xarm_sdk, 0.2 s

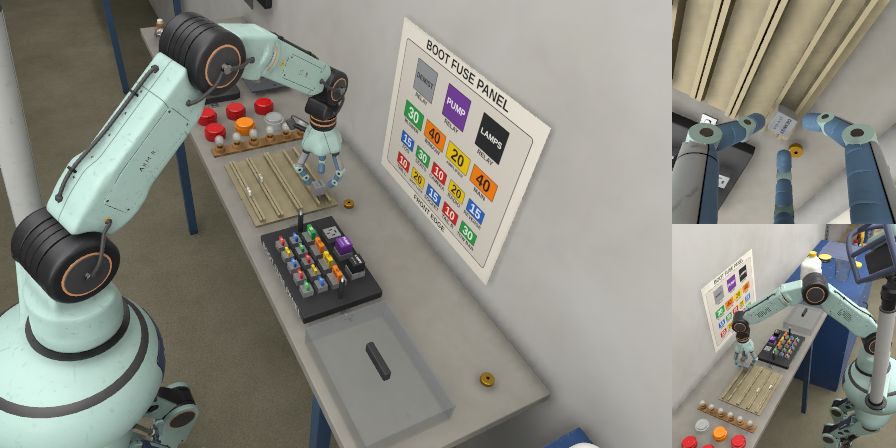R 527 221 950, 1 0 -100, 100 -1 1, 47, tips 0 -32 147, 27 16 147, -27 16 146. Base. Camera 61 -675 1753, 37 63 -69, 89 -44 7
arm.set_servo_cartesian([526.7, 221.3, 950.4, 179.6, 0.0, 89.5])
arm.set_gripper_position(281)
arm.move_thumb(0.0, -31.6, 146.5)
arm.move_index(27.0, 15.6, 146.7)
arm.move_middle(-27.4, 15.9, 146.5)
base.move(0.0, 0.0, 0.0)

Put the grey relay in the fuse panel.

arm.set_servo_cartesian([525.8, 220.9, 945.4, 179.6, 0.0, 89.5])
arm.set_gripper_position(283)
arm.move_thumb(0.0, -31.3, 146.9)
arm.move_index(27.1, 15.7, 146.7)
arm.move_middle(-27.7, 16.1, 146.6)
